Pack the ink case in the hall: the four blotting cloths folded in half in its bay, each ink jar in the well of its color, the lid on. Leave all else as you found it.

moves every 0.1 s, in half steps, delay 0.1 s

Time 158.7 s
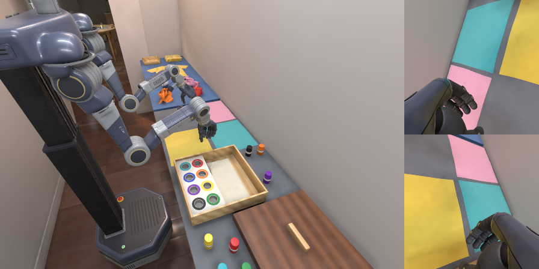C538 R498657432493598484540517590029t515524624i521569626m504569625r488570621l472571609e433626376 L472653517485593532404478518029t515475624i521431625m504431625r488431622l472428609e400623462

L451514523514494500500e433524538
L448522505508496501500e427520529
L445528486504498501500e424514521
L445532470498500502500e423510511
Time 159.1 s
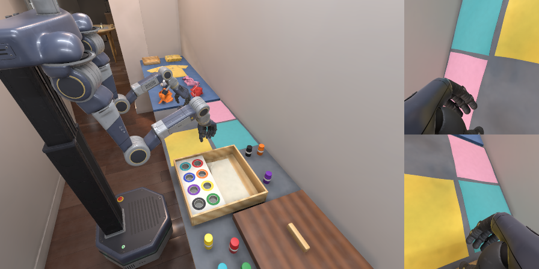C538 R498657432493598484540517590029t515524624i521569626m504569625r488570621l472571609e433626376 L459657520483590540404476513029t515475624i521431625m504431625r488431622l472428609e380629471

L446536451494500503500e425506501
L448536435488500502500
L450534422484502500500
L455530415482502499500e438494479
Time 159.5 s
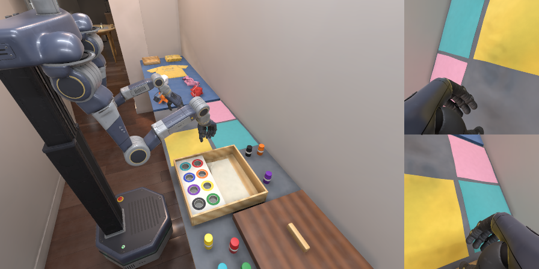C538 R498657432493598484540517590029t515524624i521569626m504569625r488570621l472571609e433626376 L449664509482592534404476514029t515475624i521431625m504431625r488431622l472428609e368630470

L461526411480500499500e447490471
L465518410478498499500e457488468
L473510409476498499500e463488469
L478504418477498497500e470490472
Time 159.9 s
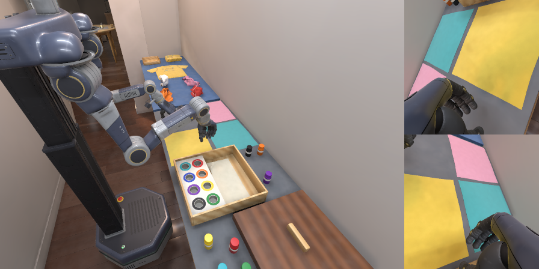C538 R498657432493598484540517590029t515524624i521569626m504569625r488570621l472571609e433626376 L441670487483597517404480518029t515475624i521431625m504431625r488431622l472428609e353627463

L484498428481498497500e476490473
L487496441484498498500e483492478
L490496457488498498500e490492483
L494496473492500499500e492496489
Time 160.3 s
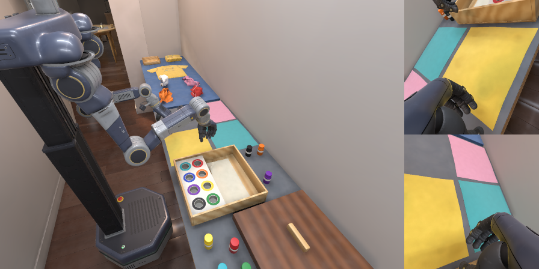C538 R498657432493598484540517590029t515524624i521569626m504569625r488570621l472571609e433626376 L438670474484599506403483519029t515475624i521431625m504431625r488431622l472428609e349625458

L496496486
L497500496498500500500
hold
L498500500
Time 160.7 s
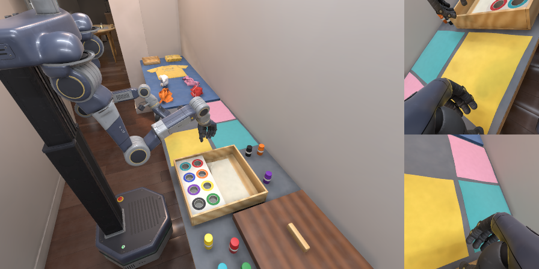C538 R498657432493598484540517590029t515524624i521569626m504569625r488570621l472571609e433626376 L438669471484599503403484519029t515475624i521431625m504431625r488431622l472428609e348625457

hold
R490498497500502500500i500501500m500501500l500501500 Lt500501500i500499500r500499500
R475498494500506500500
R456502488500510500500t500499500m500501500r500501500l500502500 Lt500502500m500499500r500499500l500499500
R437504485500514500500m500501500
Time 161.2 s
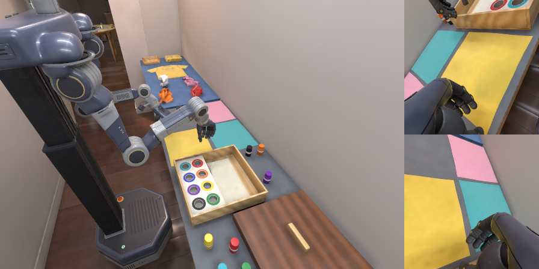C538 R496656432493598484542517589030t515524624i521570626m504569625r488570621l472572609e431626376 L438669471484599503403484519030t514476624i521430625m504431625r488430622l472428609e348625457

R427506482502516500500t500498500i500501500m500501500r500502500 L498502500i500499500m500498500r500499500l500498500
R424510481502516500500
R426514480500516500500i500502500m500501500l500501500 L498504500t501501500i500499500r500499500
R429520482500516500500 L498506498i500499500
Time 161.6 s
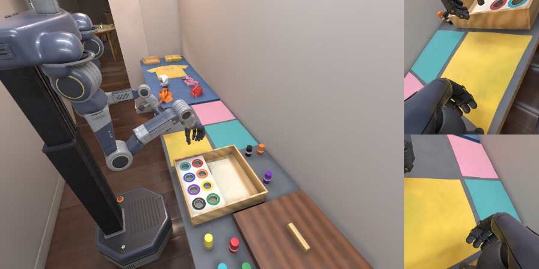C538 R479658428491599487553516583033t515523624i521571626m504571625r488572621l472573609e409630372 L438670471484599503403484519033t514477624i521429625m504429626r487429622l472426609e348625457

R431526482500516500500t500499500m500501500r500501500l500501500 L498508498t500501500i500499500m500499500r500499500l500499500
R433530481500514500500m500501500 L498510498t500501500
R437538483500512500500 L498514500
R443548484500510500500 L500518500
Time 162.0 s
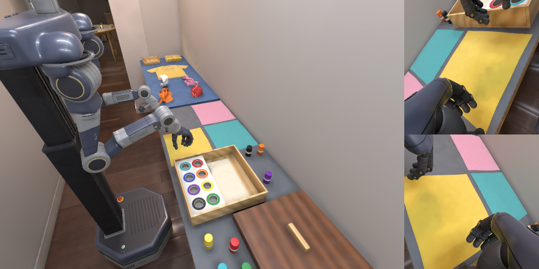C538 R466663424490599488561516577035t515522624i521572626m504572625r488572621l472574609e394628370 L438671471484599503403484519034t515478624i521428625m504428626r487428622l472426609e347625457

R454556486 L500526500
R466564489 L498538498
R479562493 L498542498
R489550495 L500536498
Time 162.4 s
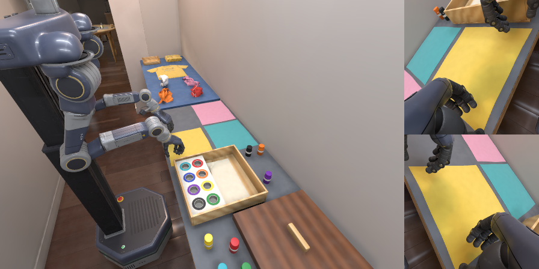C538 R456676421490599488565516575035t514522624i521572626m504572626r488573621l472574609e380624368 L438678471484599503403484519035t515478624i521428625m504428626r487428622l472426609e347624457

R495532497 L500524500
hold
hold
hold
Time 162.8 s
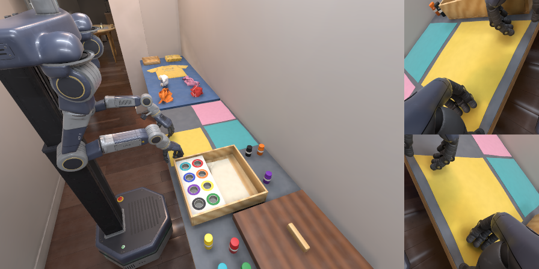C538 R455683421489599488565516575035t514522624i521572626m504572626r488573621l472574609e378623368 L438683471484599503403484519035t515478624i521428625m504428626r487428622l472426609e347624457

R498500500
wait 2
R500500500 L500500498
hold
R500500500
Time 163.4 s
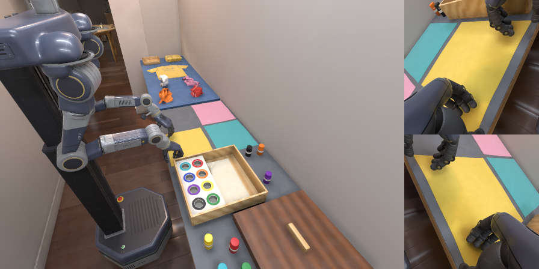C538 R455683421490599488565516575035t514522624i521572626m504572626r488573621l472574609e378623368 L438683471484599503403484519035t515478624i521428625m504428626r487428622l472426609e347624457

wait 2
R498504500 L498504500
R498508498 L498508500
R498510498 L500510498
R498508500 L500508498
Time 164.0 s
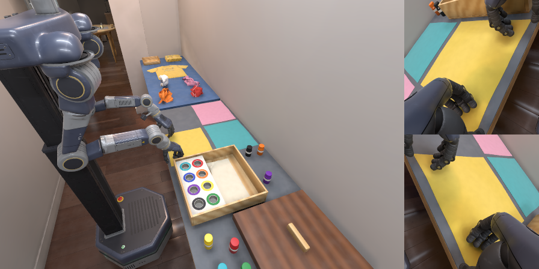C538 R455684421489599488565516575035t514522624i521572626m504572626r488573621l472574609e379623368 L438684471484599503403484519035t515478624i521428625m504428626r487428622l472426609e347625457

R500504500 L498504500
Ri500501500 L498502500
hold
Ri500502500
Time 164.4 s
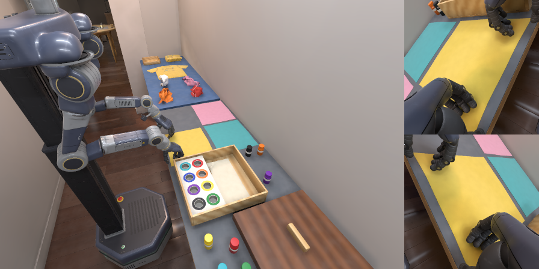C538 R455685421490599489565515575034t514522624i521571625m504572625r488573621l472574609e379623368 L438685471485599503403484519035t515478624i521428625m504428625r487428622l472426609e347625457

R496504499 Li500499500
R492502497 L492502497
R485502494 L485502496
R477504491i501502500 L477502493
R470504490i501500500 L470502488
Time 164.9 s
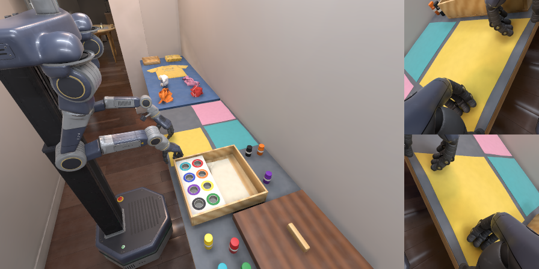C538 R454685420490599489565515575036t514522624i520574625m504572625r488573621l472574609e377623367 L437685471485599503403485519036t515478624i521426625m504428625r487428622l472426609e346624456

R466504489 L466502487i500502500
R466504487i501497500 L466502489i500503500
R470504490i501496500 L473502492
R477504493i501495500 L481502493i500504500
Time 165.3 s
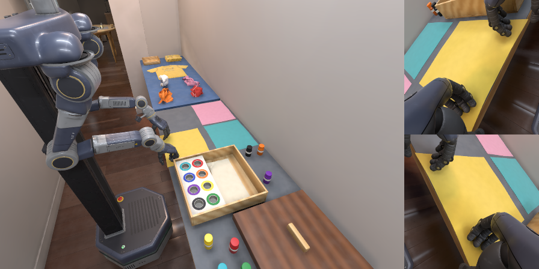C538 R448685418491599489565515575037t514522624i521575626m504572625r488573621l472574609e371619366 L430685468485599503403485519036t515478624i521426626m504428625r487428622l472426609e340621452

R485504496498500502500i500495499 L489502495
Ri500495499 Li501504500
Ri500495499 L496502499
hold
Ri500496500 L496502499500500500500
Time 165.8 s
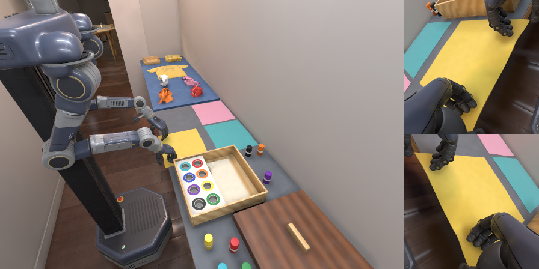C538 R446685418490599489565515574035t514522624i521573625m504572625r488573621l472574609e370618366 L429685468485599503403485519035t515478624i521428626m504428625r487428622l472426609e339620451

Ri500496500 Li500502499
Ri499500500
Rt501499500i500503500m501501500l500501500 Lt500501500i500501499r500499500l500499500
R496502499502500498500 L498502498500500498500
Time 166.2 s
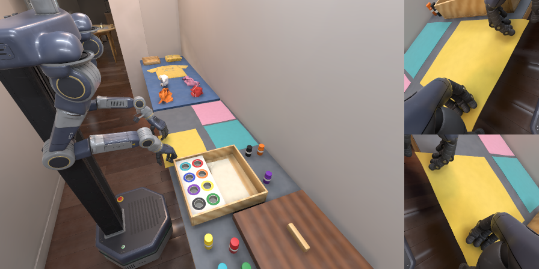C538 R446685418490599488565515574034t514522624i521569625m504572625r488573621l472574609e370618366 L429685468485599503403485519034t515478624i521429625m504428625r487428622l472426609e339620451

R496502499507500495500i500503500r500501500l500502500 L498502498499500492500i500498500m500499500r500499500
R495502497513500490500t500499500 L496500499496500484500i500497501
R495502497516500488500i500503501m500501500 L494500501495500479500
R495502497518500485500 L496500503497500476500
